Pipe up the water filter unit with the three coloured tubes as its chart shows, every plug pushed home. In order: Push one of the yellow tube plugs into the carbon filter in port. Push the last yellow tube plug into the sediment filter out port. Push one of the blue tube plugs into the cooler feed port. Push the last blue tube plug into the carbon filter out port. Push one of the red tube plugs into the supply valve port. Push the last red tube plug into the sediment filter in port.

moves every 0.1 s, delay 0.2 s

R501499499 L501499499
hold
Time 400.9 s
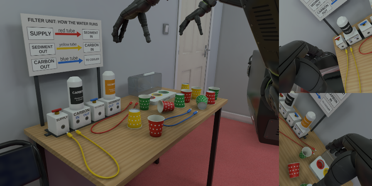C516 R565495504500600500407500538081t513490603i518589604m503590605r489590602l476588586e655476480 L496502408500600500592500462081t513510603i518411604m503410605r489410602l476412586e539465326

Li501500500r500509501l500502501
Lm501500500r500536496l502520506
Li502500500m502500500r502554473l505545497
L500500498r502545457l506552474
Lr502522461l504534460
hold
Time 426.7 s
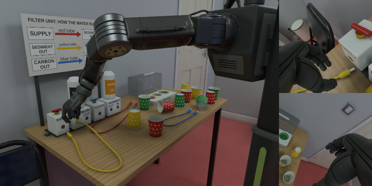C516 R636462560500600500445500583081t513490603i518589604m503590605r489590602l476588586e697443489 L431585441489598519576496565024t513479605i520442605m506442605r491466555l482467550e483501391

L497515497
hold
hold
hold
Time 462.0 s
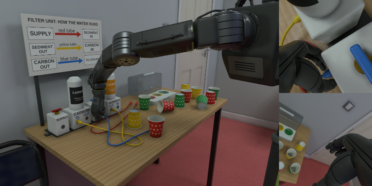C516 R646462545500600500446500584081t513490603i518589604m503590605r489590602l476588586e706443473 L454594484528579555541439567026t512480604i520441606m505441606r492466551l482467547e490510420

L512474484497508503500
L519467483496513505500l500500501
L527461486493519507500r500500502l500500501e493469475
L534458491491525509500l501501502e495469482
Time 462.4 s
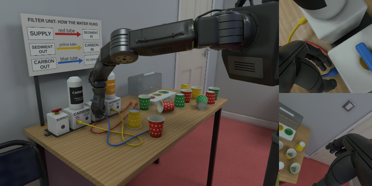C516 R645462545500600500446500584081t513490603i518589604m503590605r489590602l476588586e706443473 L456589481529581552546441566024t512479605i520443606m505442606r492466554l482467548e488505413

L541457495489530511500e498470488
L546458497488533512500e499474493
L550463496488535513500e500478495
L554470495489535514500e501479498
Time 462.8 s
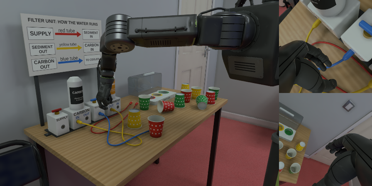C516 R646462545500600500446500584081t513490603i518589604m503590605r489590602l476588586e705443473 L467576477532588535569453556024t512479605i520443606m505442606r492466556l482467550e487495407

L558480492491535515500e501484500
L563491490493535516500e502483507
L564502488495535516500e503486514
L563511487496535515500
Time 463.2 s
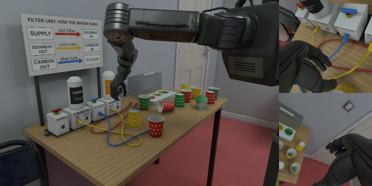C516 R646462545500600500446500584081t513490603i518589604m503590605r489590602l476588586e705443473 L484567475525596512592472529024t512479605i520443606m505442606r492466556l482468550e487489407

L558518487498535513500
L553522488499536510500
L546526490501537508500
L540529491501538506500
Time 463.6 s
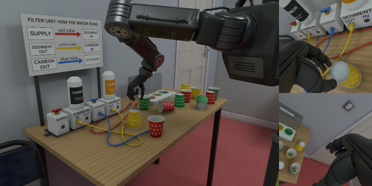C516 R646462545500600500446500584081t513490603i518589604m503590605r489590602l476588586e705443473 L503571471510599501599490491024t512479605i520443606m505442606r492466556l482468550e488488413

L534532492502537505500
Re500500502 L530534492502535504500e500528503
L525537493502530503500e500535497
L521539494502524502500e500541491
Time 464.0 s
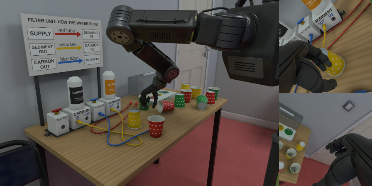C516 R646462545500600500446500584081t513490603i518589604m503590605r489590602l476588586e705443473 L516580469502600499587498451024t512479605i520443606m505442606r492466556l482468550e488495417

L514533496501517501500e501536490
L507521497
L502510498
hold
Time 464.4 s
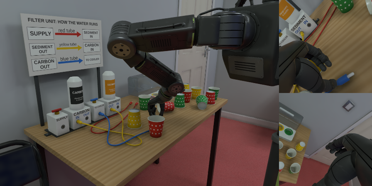C516 R646462545500600500446500584081t513490603i518589604m503590605r489590602l476588586e706443473 L523592467500600500571500429024t512479605i520443606m505442606r492466556l482468550e488506415

hold
hold
hold
hold
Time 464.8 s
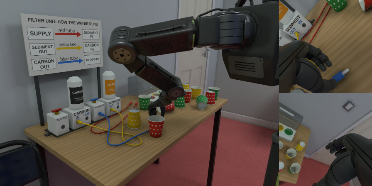C516 R646462545500600500446500584081t513490603i518589604m503590605r489590602l476588586e706443473 L523594467500600500570500428024t512479605i520443606m505442606r492466556l482468550e488507414

hold
L499500499
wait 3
L498507498501502500500e501508494
L497514497501503500500e500513489
L497519496e501518488
L498518497e502518491
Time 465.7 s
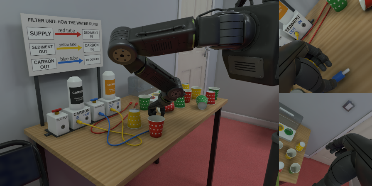C516 R646462545500600500446500584081t513490603i518589604m503590605r489590602l476588586e706443473 L522596467500600501569501427024t512479605i520443606m505442606r492466556l482468550e488509412

L499515498e503516494
L500512499e502512496
Le502508497
hold
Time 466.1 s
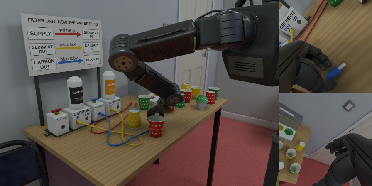C516 R646462545500600500446500584081t513490603i518589604m503590605r489590602l476588586e706443473 L521601466500600501568501427024t512479605i520443606m505442606r492466556l482468550e489514410

hold
L500500499
hold
hold
Lt500495500i500506500m500506500
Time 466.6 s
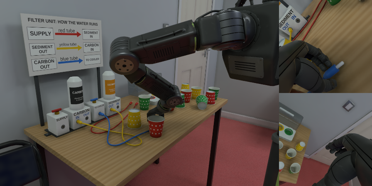C516 R646462545500600500446500584081t513490603i518589604m503590605r489590602l476588586e706443473 L522602466500600501568501426024t512479605i520443606m505442606r492466556l482468550e489515409

Le500503497
L500501499t500495500i500507500m500506500
Lt500495500i500507500m500506500
L500501499t500495500i500507500m500506500
Lt500494499i500504499m500506499
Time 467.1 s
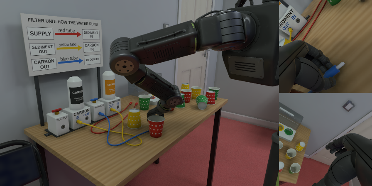C516 R646462545500600500446500584081t513490603i518589604m503590605r489590602l476588586e705443473 L522602466500600501568501427013t512475605i520449606m505449606r492466556l482468550e489516409

Lt500497499i499504499m500502499
Lt501488496i498507497m500505497r500500499l500500499
Lt502480493i497511496m500508496r500500497l500500498
Lt503475490i497513494m499510494
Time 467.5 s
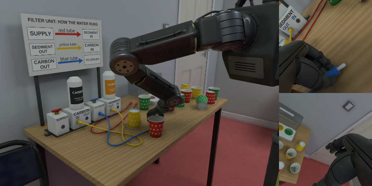C516 R646462545500600500446500584081t513490603i518589604m503590605r489590602l476588586e705443473 L522602466500600501568501427011t512475605i520452606m505452606r492466556l482468550e489516409

Ll501500498
Li498513495m499511495r500500498l501499498
Lm500510495r500500498
Lr500500498l500500498
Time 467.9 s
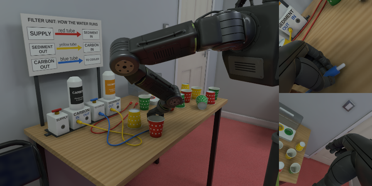C516 R646462545500600500446500584081t513490603i518589604m503590605r489590602l476588586e705443473 L522602466500600501568501427008t512473604i520452606m504452605r492466553l483467547e489516409

hold
Lt504477491r500500498l500500498
hold
hold
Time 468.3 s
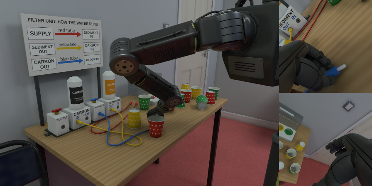C516 R646462545500600500446500584081t513490603i518589604m503590605r489590602l476588586e705443473 L521602466500600501568501427008t511473604i521453606m505452605r492466550l482467545e489516409

Lr500499498l500499499
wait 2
L497486503500498500500
L493471507500495499500t505477491r499499499l500499499
L486457513500492498500
L481451516500488497500
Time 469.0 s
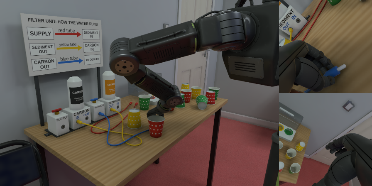C516 R646462545500600500446500584081t513490603i518589604m503590605r489590602l476588586e705443473 L521600467500600501569501427008t511473604i522453606m505452605r492465548l482466544e489514408

L474452516501484496500e495473491
L467457514502480496500e496475490
L460466509503475496500e497481488
L453476503504470496500t505476491i496513495e498488485
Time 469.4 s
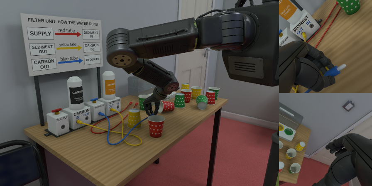C516 R646462545500600500446500584081t513490603i518589604m503590605r489590602l476588586e706443473 L514585472503600502578499438008t512473604i522453606m505452605r491464547l482465543e487506404

L447487495505466495500e499493482
L442495489506463495500e500496482
L440500485506462495500t503476490m499512494
L439502484506461496500
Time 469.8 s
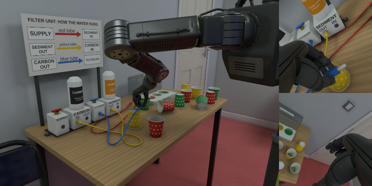C516 R646462545500600500446500584081t513490603i518589604m503590605r489590602l476588586e706443473 L499578473507599508594496467008t512473605i522453606m505452605r491464547l482465543e487502399

L438503484506461496500
L439503484507460496500
L440504484507460496500
L442505484506461496500e500502503
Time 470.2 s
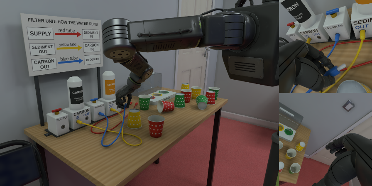C516 R646462545500600500446500584081t513490603i518589604m503590605r489590602l476588586e706443473 L479578468507598518599491510008t512473604i522452606m503453605r491464547l482465543e487503394

L448511484505461497500e500504510
L456517486505462498500e500507516
L467524490504466499500e500509524
L475529493502471500500e501514527
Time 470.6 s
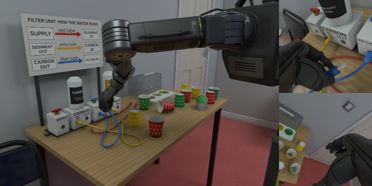C516 R646462545500600500446500584081t513490603i518589604m503590605r489590602l476588586e706443473 L460581463502596527584484551007t512473604i522452606m503453605r491464547l482465543e487504396

L482531498501478500500
L487530501500484500500
L493522502
hold
